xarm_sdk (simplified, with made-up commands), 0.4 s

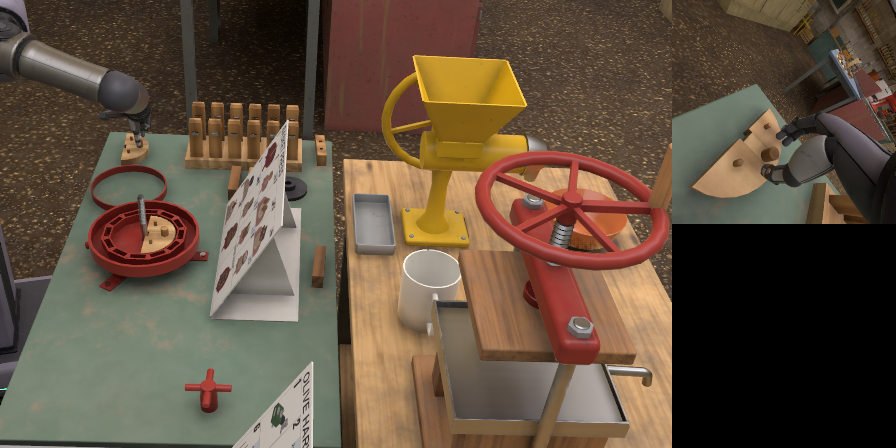R 359 58 47, 0 0 -100, 18 98 0, 37, tips 12 15 104, 20 65 105, 6 65 105, -8 34 55. Base. Camera 300 -1901 1225, 25 76 -60, 96 -27 6
arm.set_servo_cartesian([358.5, 58.0, 46.9, -179.9, 0.0, 169.7])
arm.set_gripper_position(395)
arm.move_thumb(12.4, 15.1, 104.5)
arm.move_index(20.1, 65.1, 105.5)
arm.move_middle(5.6, 65.2, 105.2)
arm.move_ring(-8.4, 33.7, 55.3)
base.move(0.0, 0.0, 0.0)

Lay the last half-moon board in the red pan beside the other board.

arm.set_servo_cartesian([358.5, 58.2, 33.4, -179.9, 0.0, 169.7])
arm.set_gripper_position(293)
arm.move_thumb(12.5, 21.5, 103.5)
arm.move_index(20.1, 58.5, 104.5)
arm.move_middle(5.6, 59.7, 104.2)
arm.move_ring(-8.4, 33.8, 55.0)
base.move(0.0, -0.1, 0.0)
